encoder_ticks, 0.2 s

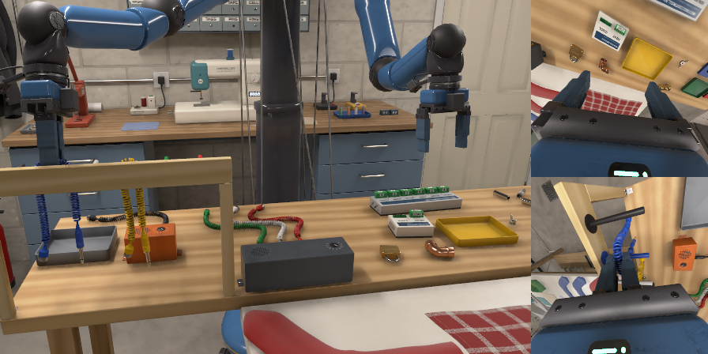R joints 45 64 30 11 -79 -122, 619 -693 273, 32 -5 -95, -92 23 -32, 13. L joints -12 32 84 -2 -108 11, 628 109 226, 14 0 -99, 0 100 0, 94. Torso joints 845. Base. Camera 1419 -595 498, -89 31 -34, 33 94 0
2560,2772,2390,2177,1154,661,13,1915,2416,2999,2027,819,2173,94,845,0,0,2048

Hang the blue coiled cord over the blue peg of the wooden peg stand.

2560,2768,2395,2177,1154,661,28,1915,2416,2999,2027,819,2173,94,845,0,0,2048
